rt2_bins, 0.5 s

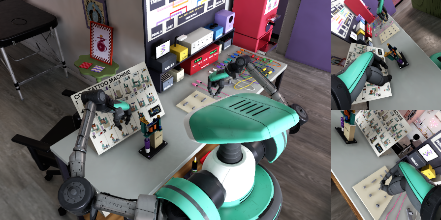R 396 -471 1058, 2 4 -100, 89 45 4, 4, tips 16 32 124, 16 57 126, 7 45 63, -10 43 56, -22 41 51. L 484 36 1140, 0 0 -100, -9 100 0, 10, tips 15 -29 125, 15 -65 125, 6 -43 74, -10 -40 66, -22 -39 60. Base. Camera -223 566 1950, 51 -56 -65, -74 -67 0

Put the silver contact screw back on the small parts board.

0 118 68 76 130 129 105 255 128 127 129 128 128 128 128 128 128 128 128 128 128 128 128 128 128 128 128 128 128 228 128 128 128 128 128 128 128 128 128 128 128 128 128 128 128 128 128 128
